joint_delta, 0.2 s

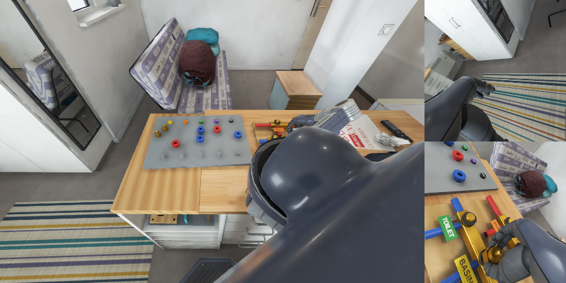R joints 78 54 27 52 15 -98 -82, 193 -728 987, 0 0 -100, 98 -20 0, 24, tips 16 28 124, 23 67 125, 6 67 124, -9 40 64, -22 39 58. L joints 89 54 -77 120 50 -82 18, 422 328 1065, 0 0 -100, -100 0 0, 96, tips 15 12 123, 21 -106 124, 4 -106 125, -13 -107 122, -28 -104 102. Torso joints 689. Base. Head -45 48. Camera 87 -57 1549, 47 -47 -74, -71 -71 0

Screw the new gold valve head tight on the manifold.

R456447526606474548636484t500514496i500495499m500495499r500500497l501501497 L500500500499500500500500 B500500500
